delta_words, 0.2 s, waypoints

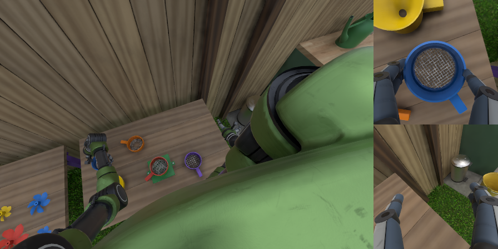R 284 862 422, 25 60 76, 92 10 -38, 126, tips 0 -75 146, 12 74 147, -12 74 147. L -543 909 190, -2 95 -30, -100 -1 5, 108, tips 0 62 146, 12 -62 147, -12 -63 147. Base. Camera 987, 0 90 44, 100 0 0

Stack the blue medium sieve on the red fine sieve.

R right 0 L right 29 up 12 near 2 ccw 13 close 14t500493501i500507501m500508501
